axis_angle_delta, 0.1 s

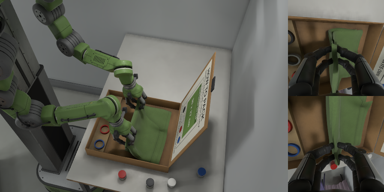R 436 -113 114, 26 0 -97, 97 0 26, 3, tips 17 -9 146, 18 9 145, -18 11 145, -18 -9 145. L 439 87 113, 26 0 -97, 97 0 26, 3, tips 19 5 146, 18 -14 146, -18 -11 146, -18 9 145. Base. Camera 640 -656 1220, -14 58 -80, 97 23 0

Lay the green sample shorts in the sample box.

right position: -2.3 0.0 -2.7; rotation: 0.49 0.70 -0.52 0.1; gripper: 0.0; thumb: 0.1 2.7 -1.6; index: 0.0 -3.7 -2.5; middle: 0.0 -3.5 -2.2; ring: 0.0 3.6 -2.5
left position: -2.3 0.1 -2.6; rotation: -0.56 0.50 -0.66 0.2; gripper: 0.0; thumb: 0.0 -2.7 -1.7; index: 0.0 3.9 -2.5; middle: 0.0 3.8 -2.5; ring: 0.0 -3.7 -2.5
base: 0.0 0.0 0.0
